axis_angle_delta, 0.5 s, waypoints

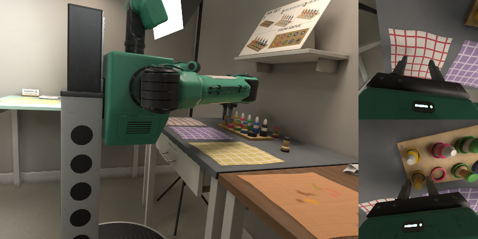R 637 182 852, -1 0 -100, -9 -100 0, 40. L 500 375 920, 0 0 -100, -10 -99 0, 59. Base. Camera -150 -858 1040, 42 89 -17, 91 -42 8

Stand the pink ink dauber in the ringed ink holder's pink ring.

right position: -0.8 -1.8 4.0; rotation: 0.39 -0.89 -0.22 0.3
left position: 0.0 0.0 0.0; rotation: 0.72 0.13 0.68 0.8
